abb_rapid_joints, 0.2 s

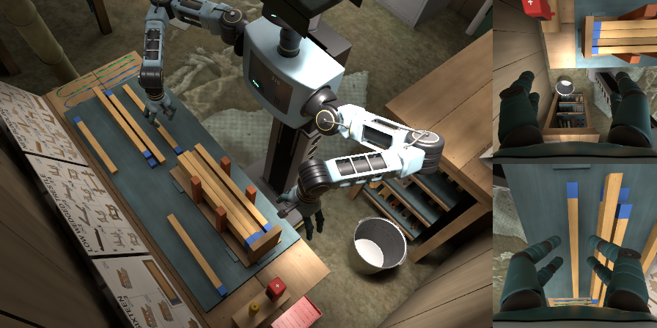R joints 83 73 -96 124 81 -80 54, 384 -269 160, 0 1 -100, 100 -3 0, 38, tips 18 -27 131, 19 27 131, -19 27 131, -19 -27 131. L joints 27 114 -10 123 -62 94 -67, 331 380 373, 0 0 -100, -5 -100 0, 112, tips 19 66 131, 19 -66 131, -19 -66 131, -19 66 131. Torso joints 804. Base. Camera 764 591 1414, -35 -35 -87, -77 64 5
T_ROB_R: MoveAbsJ [83.1,73.0,-96.5,124.2,81.2,-79.9,53.8], vmax, fine, tool0;
T_ROB_R: g_MoveTo 37.7;
T_ROB_R: Set_thumb [18.4,-27.1,130.7];
T_ROB_R: Set_index [18.6,26.8,130.8];
T_ROB_R: Set_middle [-18.6,27.1,131.2];
T_ROB_R: Set_ring [-18.6,-26.9,130.9];
T_ROB_L: MoveAbsJ [27.4,114.2,-10.2,122.6,-61.8,93.6,-67.5], vmax, fine, tool0;
T_ROB_L: g_MoveTo 111.7;
T_ROB_L: Set_thumb [18.6,66.1,131.1];
T_ROB_L: Set_index [18.6,-66.0,131.1];
T_ROB_L: Set_middle [-18.6,-66.0,131.1];
T_ROB_L: Set_ring [-18.6,66.1,131.0];
Set_torso [803.7];
Set_base [0.0,0.0,0.0];

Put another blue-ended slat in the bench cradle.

T_ROB_R: MoveAbsJ [76.1,81.4,-100.2,116.7,76.6,-69.8,39.6], vmax, fine, tool0;
T_ROB_R: g_MoveTo 38.3;
T_ROB_R: Set_thumb [18.4,-27.5,130.7];
T_ROB_R: Set_index [18.6,27.3,130.8];
T_ROB_R: Set_middle [-18.6,27.9,131.2];
T_ROB_R: Set_ring [-18.6,-27.4,130.9];
T_ROB_L: MoveAbsJ [27.1,114.2,-10.0,122.6,-61.9,93.6,-67.4], vmax, fine, tool0;
T_ROB_L: Set_index [18.6,-66.1,131.0];
T_ROB_L: Set_middle [-18.6,-66.1,131.0];
T_ROB_L: Set_ring [-18.6,66.0,131.1];
Set_base [0.0,0.1,0.0];
